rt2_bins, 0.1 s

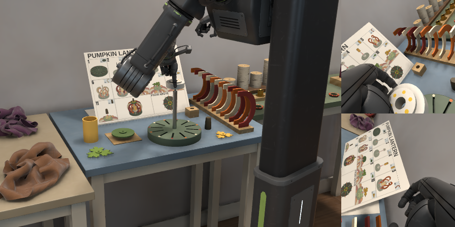R 573 -327 1112, 0 0 -100, 82 58 0, 15, tips 14 20 91, 15 59 92, 6 37 62, -8 34 55, -18 33 50. L 410 -8 1012, -11 -13 -99, -77 64 0, 43, tips 12 -1 105, 13 -74 105, 6 -38 52, -9 -36 47, -18 -35 43. Base. Camera -771 1034 1472, 71 -61 -35, -65 -76 1

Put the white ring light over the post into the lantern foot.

0 128 128 128 128 128 128 205 128 128 128 128 128 128 128 128 128 128 128 128 128 128 128 127 128 126 128 128 128 168 128 128 128 128 128 128 128 128 128 128 128 128 128 128 128 128 128 128
